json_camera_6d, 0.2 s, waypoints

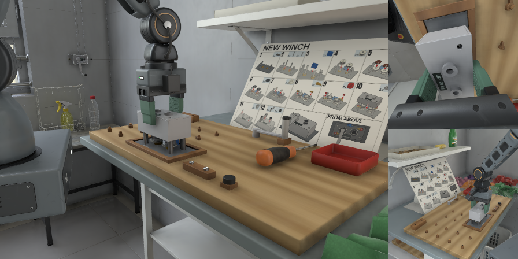R -70 -29 649, 1 97 24, 78 -15 61, 60. Camera 219, 0 -97 -24
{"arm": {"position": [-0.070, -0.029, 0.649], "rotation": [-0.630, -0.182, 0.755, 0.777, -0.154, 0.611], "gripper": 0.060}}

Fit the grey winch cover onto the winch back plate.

{"arm": {"position": [-0.070, -0.026, 0.650], "rotation": [-0.630, -0.182, 0.755, 0.777, -0.154, 0.611], "gripper": 0.050}}
